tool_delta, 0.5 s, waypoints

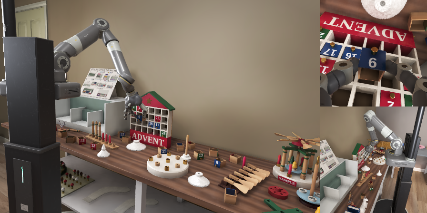R -127 295 1364, 27 87 42, -91 9 40, 37, tips 0 -34 175, 30 96 176, 0 26 177, -30 97 176. Base. Camera 517, 1 16 99, 100 -5 0

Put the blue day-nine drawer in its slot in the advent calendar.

R487499508500500500485t500530489i500500500m500456478r500500500 B500500500
